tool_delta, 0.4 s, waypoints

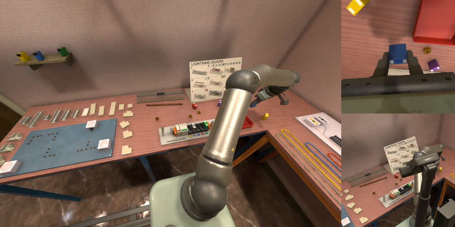R 556 518 549, -6 96 28, -93 5 -37, 35. Base. Head -12 49. Camera 632, 0 75 66, 100 0 0

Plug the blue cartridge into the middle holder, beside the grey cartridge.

R486653471482505451490 B500500500 E500500
